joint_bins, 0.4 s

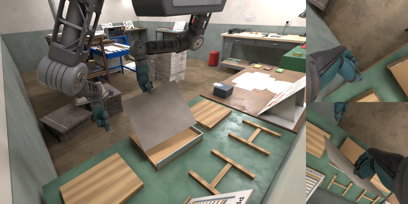R joints 21 16 -80 106 48 -96 85, 112 57 1109, -88 4 -48, 48 -2 -88, 0, tips 18 45 122, 23 61 125, 7 59 125, -10 43 56. L joints -2 34 -40 83 29 -68 30, 249 270 906, -69 5 -72, -72 -2 69, 20, tips 15 -22 124, 15 -71 126, 6 -44 74, -10 -40 66. Torso joints 723. Base. Camera -438 484 1465, 67 -53 -51, -64 -77 -4

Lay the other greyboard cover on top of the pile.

127 134 122 108 131 160 75 0 127 128 128 128 128 128 128 128 128 128 128 128 128 128 128 128 128 128 128 53 128 128 128 128 128 128 128 128 128 128 128 128 128 128 128 128
